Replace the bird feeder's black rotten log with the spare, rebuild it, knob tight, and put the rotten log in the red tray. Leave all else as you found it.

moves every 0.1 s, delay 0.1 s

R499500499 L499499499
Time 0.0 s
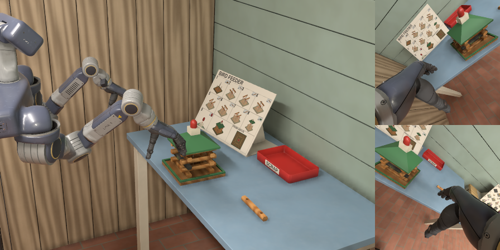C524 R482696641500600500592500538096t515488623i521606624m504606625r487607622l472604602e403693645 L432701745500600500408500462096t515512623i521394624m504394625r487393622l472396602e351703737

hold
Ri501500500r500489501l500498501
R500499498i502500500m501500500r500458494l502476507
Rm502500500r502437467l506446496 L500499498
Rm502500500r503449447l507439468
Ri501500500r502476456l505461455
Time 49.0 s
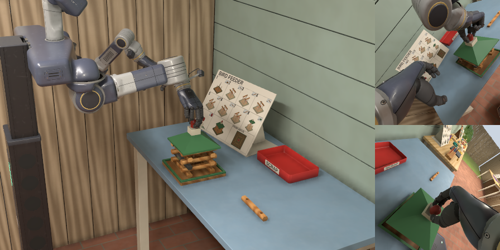C524 R508699715500600500555500416023t514525625i524562626m506563626r490540566l478540559e488629664 L465678762500600500400500493060t515491625i524416626m506415625r490460566l479461560e394678799

Rt503529489i498489495m499488494l501500497
R499499499500498500500t503527491i498488496r500500497
R500499498500484500500t504526491i498487496r500500497l500500498
R500499498501468500500r500500497l500500498e503486481
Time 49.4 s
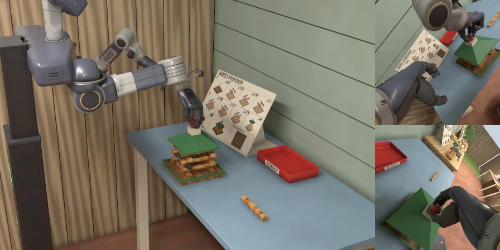C524 R508699716500600500556500417019t514529624i524563625m506563625r490540563l479540557e488629664 L465678762500600500400500493060t515491625i524416626m506415625r490460566l479461560e394678799

R500499498501457500500r500500497l500500498
R500499499500450500500
R500499499500448500500t502523492i499488496m500491496r500501497l500501498e503487457
R500499499501448500500t502526491i498487496m500490496l500501498
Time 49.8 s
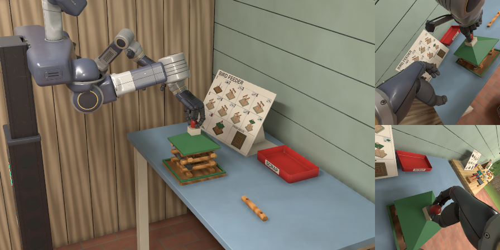C524 R508699716500600499596500473019t516529624i523563625m505562625r491540560l479540554e490621647 L464678762500600500400500493060t515491625i524416626m506415625r490460566l479461560e394678799

R500499500501448500500l500501498e498494451
R500499500501449500500t501526491r499501498l500501498
R500499500501454500500e495502459
R500499500501459500500
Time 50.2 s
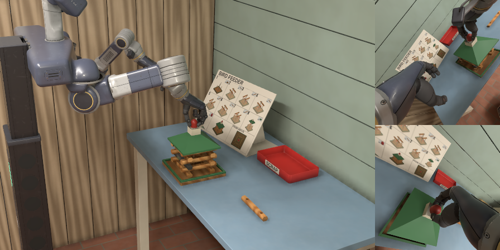C524 R508699716500600499587501548019t515529624i523563626m505562625r490541557l478541552e488620627 L465678762500600500400500493060t515491625i524416626m506415625r490460566l479461560e394678799

R499499500500462500500r500502499
R500499500500466500500e499513482
R500499500501468500500t501524492
R500499500501468500500t500519494i499489497m501493497
